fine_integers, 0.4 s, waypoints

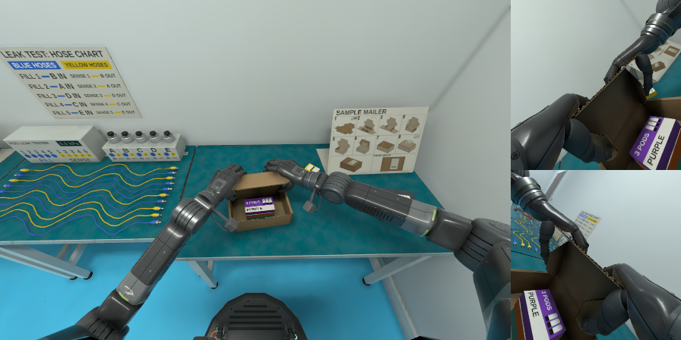R 498 -66 155, 33 46 -83, 54 62 56, 68, tips 15 5 124, 21 88 126, 4 89 125, -13 89 121, -27 89 109. L 471 57 161, 52 -26 -81, -72 37 -58, 68, tips 16 -5 125, 21 -88 125, 4 -89 126, -13 -89 122, -28 -90 109. Base. Head 0 47. Camera 77 -1 676, 67 0 -74, 0 -100 0
49843,-6611,15496,9790,26844,8489,6820,1497,494,12367,2120,8772,12554,360,8856,12515,-1272,8896,12148,-2724,8948,10910,47131,5747,16136,-14148,23170,-7389,6822,1635,-530,12495,2082,-8842,12549,364,-8861,12569,-1267,-8861,12190,-2751,-9016,10890,0,0,0,-7,8201

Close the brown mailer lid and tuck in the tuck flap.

49241,-7065,14563,9079,26756,8340,6568,1400,689,12468,2019,8739,12559,366,8792,12509,-1267,8835,12144,-2735,9000,10923,46254,5602,15046,-13032,24149,-7720,6639,1692,-692,12497,2078,-8865,12547,367,-8858,12573,-1262,-8926,12178,-2764,-9103,10889,-17,5,-1,-8,8202
